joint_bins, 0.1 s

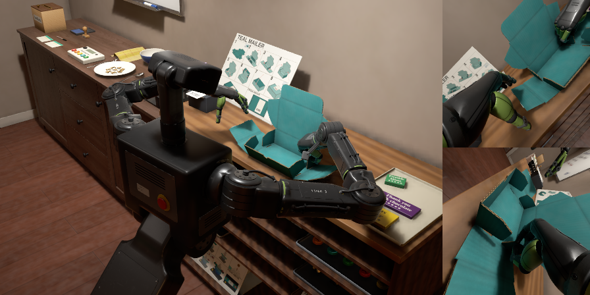R joints 77 46 -72 100 84 -55 -36, 544 -113 33, 40 -1 -92, 16 99 5, 0, tips 18 37 106, 19 51 107, 7 45 63, -10 43 56, -22 42 51. L joints 83 64 -64 119 74 -66 30, 486 204 125, 17 -9 -98, -88 44 -19, 96, tips 15 10 124, 21 -103 125, 4 -104 125, -13 -104 122, -27 -100 105. Torso joints 323. Base. Camera -675 -811 878, 64 59 -50, 67 -74 -1

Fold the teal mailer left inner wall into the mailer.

128 128 128 128 128 128 128 0 128 128 128 128 128 128 128 128 128 128 128 128 128 128 128 127 131 127 133 118 122 143 255 128 128 128 128 128 128 128 128 128 128 128 128 128 128 128 128 128 128 128
